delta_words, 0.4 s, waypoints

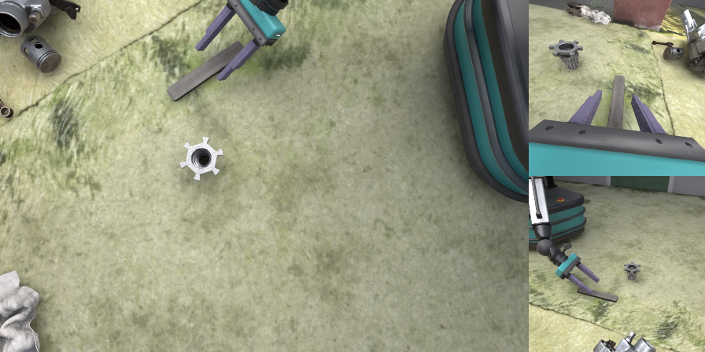R -107 901 330, -66 59 -47, -58 0 81, 70. Camera 955, 0 100 9, 100 0 0

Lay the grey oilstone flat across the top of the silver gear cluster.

R left 20 down 35 near 9
